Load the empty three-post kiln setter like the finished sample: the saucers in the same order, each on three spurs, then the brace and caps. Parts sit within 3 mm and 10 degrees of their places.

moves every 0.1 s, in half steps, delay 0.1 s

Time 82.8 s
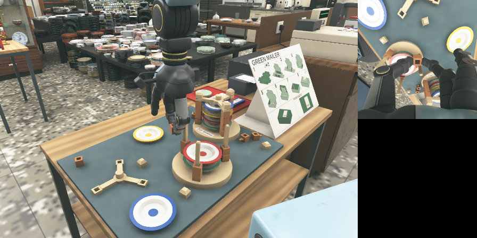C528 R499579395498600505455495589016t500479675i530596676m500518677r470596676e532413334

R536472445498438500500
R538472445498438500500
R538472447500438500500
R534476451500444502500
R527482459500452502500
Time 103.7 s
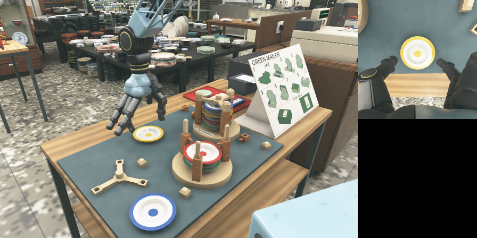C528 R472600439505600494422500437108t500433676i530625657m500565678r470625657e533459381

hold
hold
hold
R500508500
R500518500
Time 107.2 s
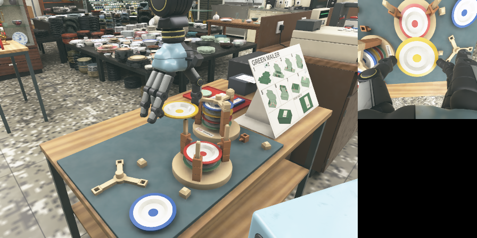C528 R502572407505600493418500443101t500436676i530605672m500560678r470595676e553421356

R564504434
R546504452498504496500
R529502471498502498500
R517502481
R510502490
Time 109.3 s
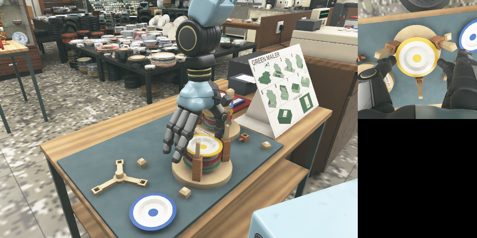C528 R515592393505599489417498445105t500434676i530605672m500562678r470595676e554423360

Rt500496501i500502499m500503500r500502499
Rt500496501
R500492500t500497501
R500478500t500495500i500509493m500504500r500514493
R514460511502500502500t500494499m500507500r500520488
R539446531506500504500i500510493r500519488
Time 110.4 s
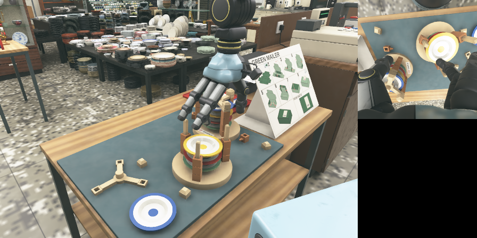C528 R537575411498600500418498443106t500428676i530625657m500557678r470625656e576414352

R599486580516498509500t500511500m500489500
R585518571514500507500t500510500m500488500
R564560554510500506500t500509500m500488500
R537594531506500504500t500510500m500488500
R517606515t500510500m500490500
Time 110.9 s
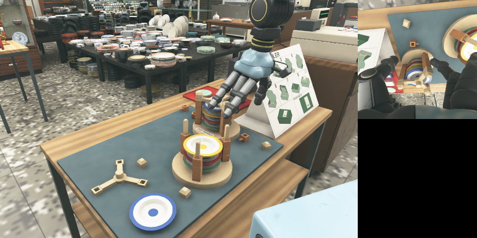C528 R555581426492599509418498442079t500440676i530625657m500542678r470625657e589417356

R502590502t500510500m500495500
R496568498t500510500m500497500
R498542498t500511500
R500526498t500511500
R500514498t500507500
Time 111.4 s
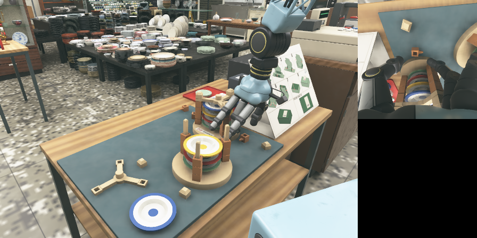C528 R557599427491599510418499442056t500456676i530625657m500535678r470625657e587430369

R498510498t500502499i500499501m500494499r500499501
Rt500501500i500500499m500499500r500499500
R500502500t500504500
Rt500503500i500500499m500498500
Rt500507499i500499500m500491498r500500499
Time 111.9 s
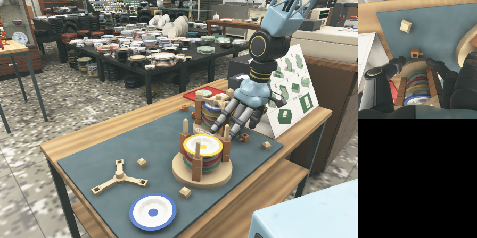C528 R556600427491599511418499442050t500460676i530621660m500533678r470620661e587430370

Rt500502500i500504496m500501500r500505495
R500502500t500502500i500505496r500505496
R500510500i500509492r500505496
R500520498r500505496
R500530498i500504496r500504496
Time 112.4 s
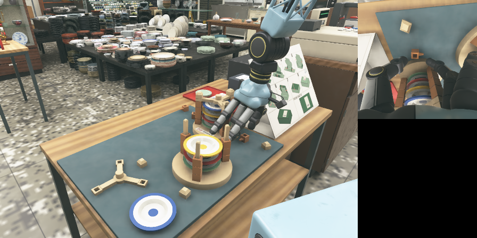C528 R556602427491599510418499442047t500463676i530623659m500533678r470622660e586432371

R500536500t500501500i500502498m500499500
R500534500t500505500i500501499m500495500
R500528500t500508500m500492500
R500514500t500510500m500496500
Rt500504500m500496500
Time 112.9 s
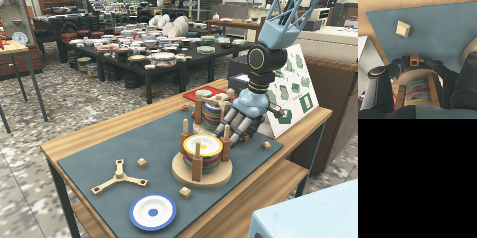C528 R557609427491599511418499443035t500469676i530622659m500528678r470621661e584437375

Rt500499500m500500501
Rt500501500i500502498m500494499r500503497
Rt500504499i500498501m500490497r500500499
Rt500507498i500494505m500487496r500496504
Ri500492507m500489497r500494505
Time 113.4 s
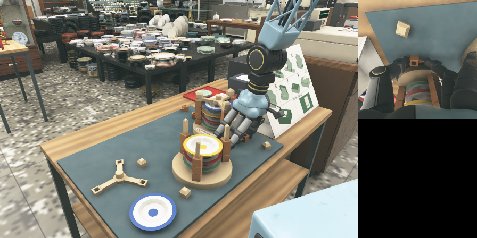C528 R556609427491599511418499442033t500470676i530619662m500526678r470618663e584436375

R500498500t500508498i500493505m500489497r500494505
R500486500i500495504r500494504
R502466500i500494504r500495504
R500430500i500493504r500495503e508452456
R498398498i500495503r500494503e516432435
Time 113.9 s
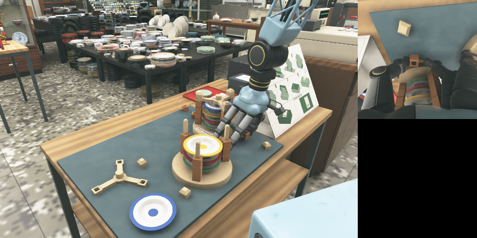C528 R557603427491599511418499443032t500470676i530608670m500526678r470609669e586432371

R494376494500502500500i500495503r500496503e517420419
R489370484500506500500i500494503r500495503
R473386463500514500500
R454408440498522500500r500502499
R437446422498526500500i500496502
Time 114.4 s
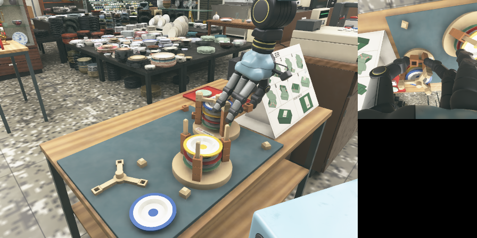C528 R553576422492599512415499448032t500470676i530600674m500526678r470599676e587416354

R433476412498530500500
R433494410498530500500i500496502
R437496416500528500500
R447498430500524500500
R462500447500518500500
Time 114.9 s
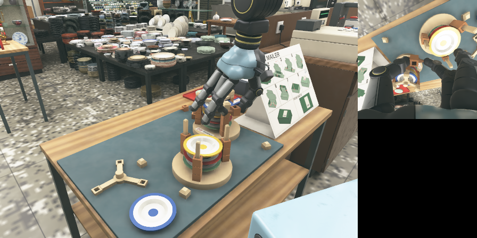C528 R536571399495599514404499472032t500470676i530596676m500526678r470606671e568405336

R475502469498512500500
R487506482498506500500
R494506492
R498506496
R500504498
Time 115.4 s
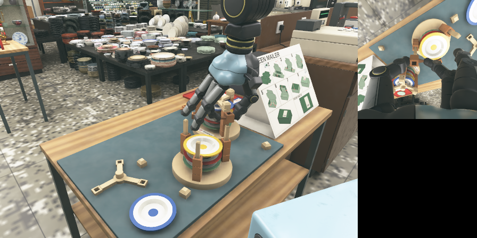C528 R532572395496599513402499478032t500470676i530596676m500526678r470606671e564404334

hold
hold
hold
R498506500498500500500
R498516498496500500500
R500526500
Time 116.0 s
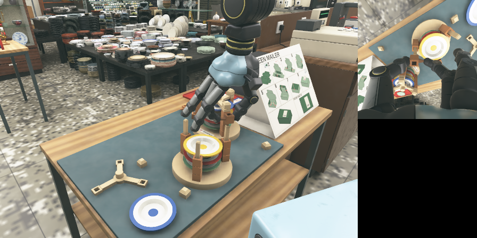C528 R532573394496599512402498478032t500470676i530596676m500526678r470606671e563405336

R500534500t500506499i500499500m500492498r500501499
R500546500t500502499m500497499
R500554500t500499500i500501500m500501500r500501500
R500546500i500501500r500502499
R500530498t500499500
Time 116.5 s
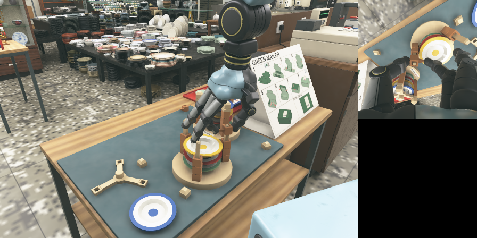C528 R532582394496599511402498478034t500470676i530595676m500527678r470604673e560410343

R500512498t500499500m500501500
Rt500497500m500503500
Rt500494500i500509495m500506500r500506496
Rt500495500i500516491r500512491
Rt500498500i500517490m500503500
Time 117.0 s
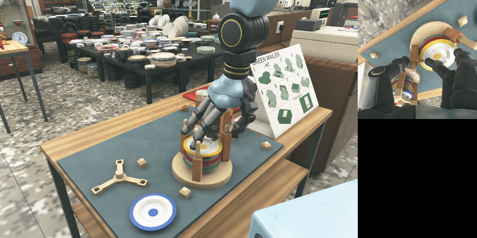C528 R532586394496599511402498478042t500466676i530600674m500531678r470609670e558412346

R500492500i500516489r500506495
R500478500i500512491r500505496
R498456512498502500500i500511491r500505496
R495434532496506500500r500506495
R488430564492510500500t500503500m500497500r500511491
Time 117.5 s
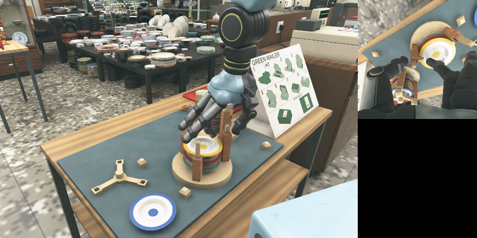C528 R531580396496599511402498479046t500464676i530622659m500533678r470615665e562409342

R482442597486514501500t500505500i500502498m500495500
R476464621482516501500
R475482633482518501500t500501500m500499500
R475492633482520501500t500503499i500502498m500495499r500501499
R473498633482520501500t500501500i500503497m500499500r500501499
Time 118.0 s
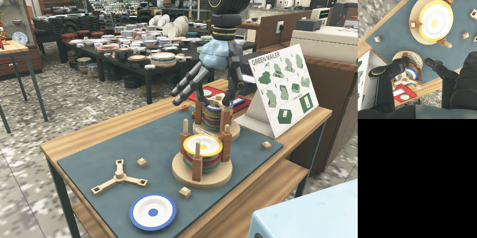C528 R527569422496600499400496492037t500468676i530622660m500529678r470623658e566417356

R475502631482520499500m500498500
R477506627484518499500t500504500i500501499m500494499r500500499
R478512617486518499500t500501500i500503497m500500501r500502498
R482526607488516498500t500502500i500503497m500497500r500502498e451596570
R484538597488514498500t500500501i500505496m500503501r500505496e442602564
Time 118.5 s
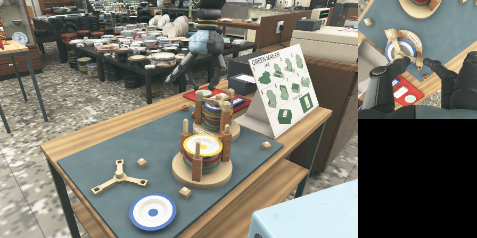C528 R521570450496599485400497508030t500471675i530621661m500524677r470620661e563436374

R479558583490512498500
R487578573492510496500m500502500r500504496
R492592556496508498500e470610551
R491592536498506498500
R495578518
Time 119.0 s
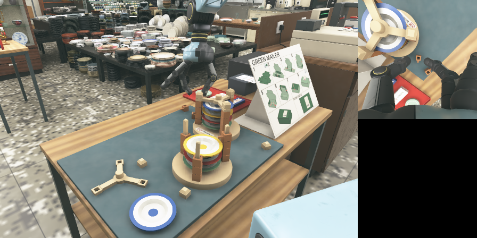C528 R518587471495597475402500519033t500471676i530625657m500527678r470624657e551469391

R498558508
R500538504
R500524502
R500514500
R500508500
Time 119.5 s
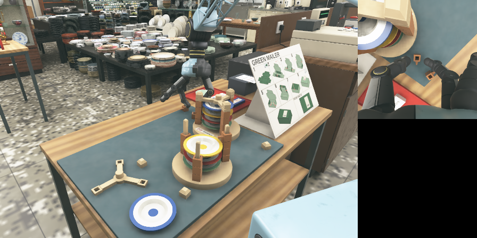C528 R517599473496597476402500519033t500471676i530625657m500527678r470625656e551475394

hold
hold
hold
R500508500500502500500
R500520500498504500500t500503499m500498500
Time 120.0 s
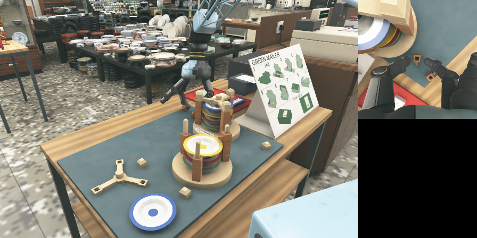C528 R517600473496597476402500519033t500471676i530625657m500527678r470625656e550476394

R502532500498504500500t500506499m500495500
R502534500m500491500
R500532498t500505500m500495500
R498524498t500505500m500495500
R500514498t500504500m500496500
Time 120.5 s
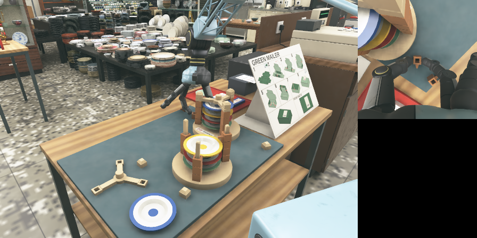C528 R517607473495597475402501521021t500476676i530625656m500520678r470625656e550481396

Rt500502499i500499501m500494498r500499501
Rt500507497i500495504m500486494r500494505
R500502500500502500500t500512495i500493506m500478491r500493506
Rt500513495i500493506m500479491r500493506
R500498500t500513495i500492506m500479491r500492506
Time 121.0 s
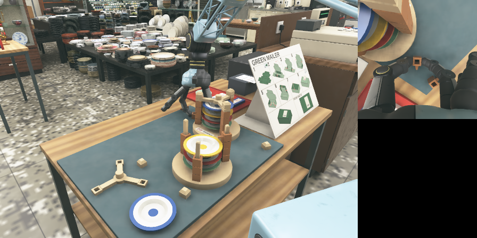C528 R517608473495597475402501522017t500478675i530620661m500518677r470620661e550482396

R500484500i500492506r500492506
R500462500i500492506r500492506
R500426496i500492505r500492505
R500396492i500492505r500492505
R499372484i500492505r500492505
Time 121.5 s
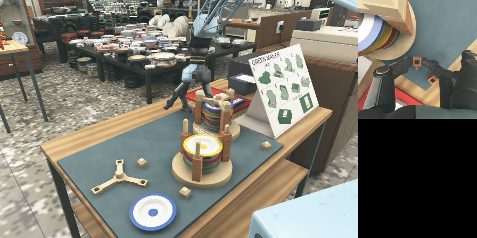C528 R517599472495597475403500522016t500478675i530609669m500518677r470608669e551472393

R499368470i500492505r500492505
R498374452500502502500i500493504r500492504
R496386432
R495412408
R494440388498502502500r500497501
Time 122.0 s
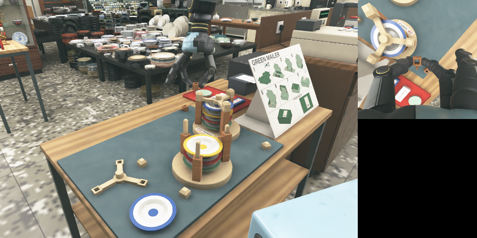C528 R517568461493597477403499523016t500478675i530599675m500518677r470597675e555445379

R493472372498504502500
R495494364e503414426
R493510360498504502500e499426428
R493514360
R495514362500504502500
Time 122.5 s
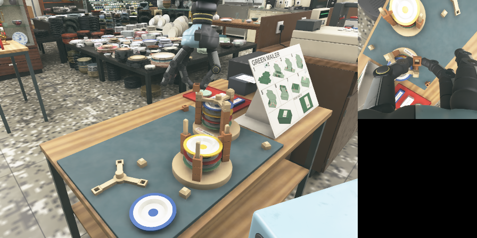C528 R514564432491597477403497526016t500478675i530599675m500518677r470595676e556426364

R495514360
R493514360500504502500
R493514360498504502500
R495512372498504502500
R496512384498502502500
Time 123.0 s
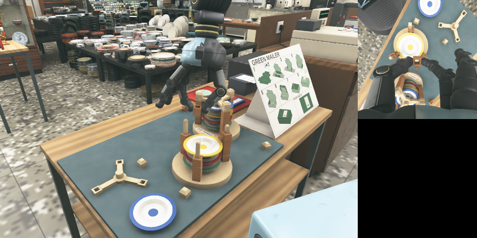C528 R513568394489597478404495529016t500478675i530599675m500518677r470595676e557411344

R497510412
R498508438498500502500
R497506466
R499506482
R500506492
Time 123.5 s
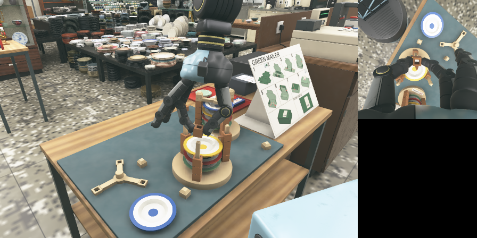C528 R512571377487597478405494530016t500478675i530599675m500518677r470595676e558408339

R500506498
R500504500
hold
hold
R500502500500502498500
R500506500498504496500
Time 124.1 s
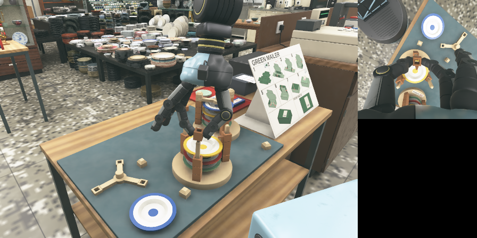C528 R512572376487597478405494530016t500478675i530599675m500518677r470595676e557408340

R498510500498506496500
R498514502498504496500
R500522500
R500532500t500510496i500499500m500484494
R500546500t500503499m500495498
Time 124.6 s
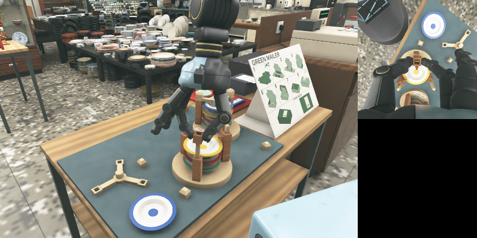C528 R511575376489597477406498533016t500478675i530599675m500518677r470595676e555410342

R500552500500502500500t500499500i500501500m500501500
R500546498i500501500
R500530500t500499500
Rt500499500m500500499
Rt500497500m500502500
